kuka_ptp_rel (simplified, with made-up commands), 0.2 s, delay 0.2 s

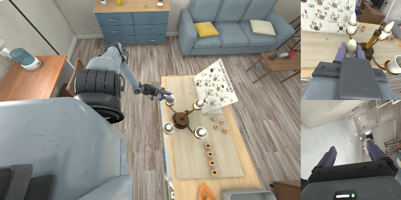R joints -20 138 -18 126 57 -50 26, 579 -395 1560, 98 -5 18, 18 24 -95, 94. L joints -11 69 -63 85 51 11 68, 368 466 1013, 92 -21 -33, -23 -97 0, 33. Torso joints 690. Base. Head 85 63. Camera 165 62 1802, 4 44 -89, 100 -9 0

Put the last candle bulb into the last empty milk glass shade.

L: PTP_REL {A1 0.19, A2 -1.02, A3 0.05, A4 -1.30, A5 -0.18, A6 0.56, A7 0.01}
L: GRIP(28.7)
